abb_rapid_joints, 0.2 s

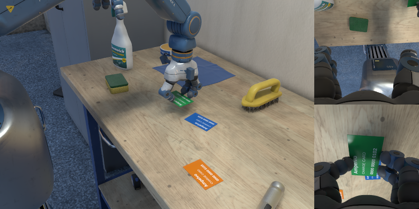R joints -13 63 -13 74 -12 48 11, 573 -97 65, -2 0 -100, 100 7 -2, 40, tips 0 -33 108, 15 30 109, -15 30 110. L joints -25 24 -14 99 -16 62 111, 460 120 294, 0 0 -100, 0 -100 0, 115, tips 0 72 116, 15 -71 117, -15 -71 117. Torso joints 297. Camera 120 -706 493, 44 73 -52, 85 -52 0
T_ROB_R: MoveAbsJ [-13.3,62.6,-12.7,74.1,-11.6,48.0,11.1], vmax, fine, tool0;
T_ROB_R: g_MoveTo 40.2;
T_ROB_R: Set_thumb [0.0,-32.5,107.6];
T_ROB_R: Set_index [15.3,30.3,109.5];
T_ROB_R: Set_middle [-15.3,30.3,109.5];
T_ROB_L: MoveAbsJ [-25.5,24.5,-13.8,99.3,-15.7,62.3,110.7], vmax, fine, tool0;
T_ROB_L: g_MoveTo 114.6;
T_ROB_L: Set_thumb [0.0,72.0,115.6];
T_ROB_L: Set_index [15.2,-70.7,117.3];
T_ROB_L: Set_middle [-15.2,-70.7,117.3];
Set_torso [296.9];

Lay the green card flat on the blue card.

T_ROB_R: MoveAbsJ [-7.8,63.3,-11.6,68.0,-12.6,51.7,3.4], vmax, fine, tool0;
T_ROB_R: g_MoveTo 25.2;
T_ROB_R: Set_thumb [0.0,-28.8,106.3];
T_ROB_R: Set_index [15.3,27.2,108.2];
T_ROB_R: Set_middle [-15.3,27.2,108.3];
